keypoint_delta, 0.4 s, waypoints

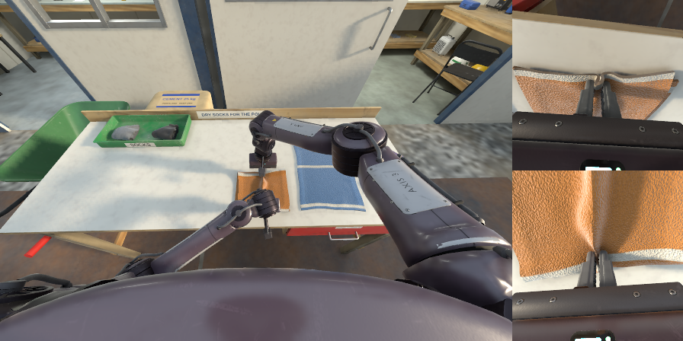R 27 644 442, 0 100 0, -100 0 -3, 4. L 24 643 277, 0 94 35, -100 1 -3, 10. Base. Head 0 54. Camera 1482, 0 81 58, 100 0 0

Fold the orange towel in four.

R500490500495500499504500500 L500491501502500499493501499 B500500500
